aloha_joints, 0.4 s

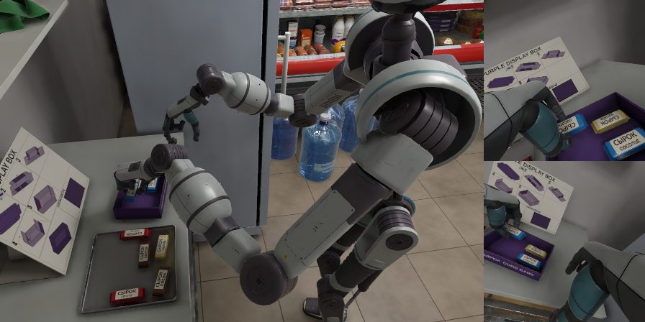R joints 35 27 -20 113 27 -88 27, 670 -174 140, -2 10 -99, 100 8 -1, 56, tips 22 6 153, 21 110 155, 9 54 93. L joints 44 24 -42 98 7 -71 57, 780 74 86, 23 -13 -96, -96 -17 -21, 13, tips 22 -35 153, 23 -81 154, 9 -54 84. Torso joints 556. Base. Camera 276 881 948, 12 -75 -65, -99 -15 -1
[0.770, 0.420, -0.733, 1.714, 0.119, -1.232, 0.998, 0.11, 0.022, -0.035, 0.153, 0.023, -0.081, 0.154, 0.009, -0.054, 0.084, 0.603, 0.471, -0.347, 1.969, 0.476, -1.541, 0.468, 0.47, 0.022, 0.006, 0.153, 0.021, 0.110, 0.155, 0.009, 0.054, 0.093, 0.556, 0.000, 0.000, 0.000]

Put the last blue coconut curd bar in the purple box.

[0.741, 0.402, -0.740, 1.639, 0.083, -1.148, 1.005, 0.00, 0.022, -0.039, 0.152, 0.024, -0.078, 0.154, 0.008, -0.054, 0.084, 0.602, 0.471, -0.347, 1.970, 0.476, -1.542, 0.468, 0.47, 0.022, 0.006, 0.153, 0.021, 0.111, 0.155, 0.008, 0.054, 0.093, 0.556, 0.000, 0.000, 0.000]
